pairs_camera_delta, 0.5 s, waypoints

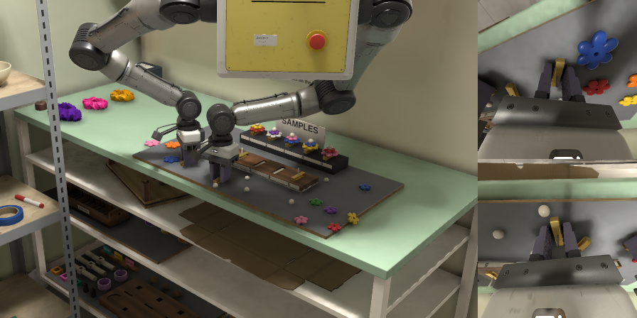R -54 47 1866, -2 91 41, -85 -23 47, 22. L -153 0 1971, -1 91 41, -31 -39 87, 21. Base. Camera 836, 1 -91 -41

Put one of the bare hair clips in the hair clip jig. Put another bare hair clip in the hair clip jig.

R: position x=+0 y=-2 z=-1 grip=-22 | L: position x=+0 y=-2 z=-1 grip=-21 | base forward=+0 left=+0 turn_left=+0.0
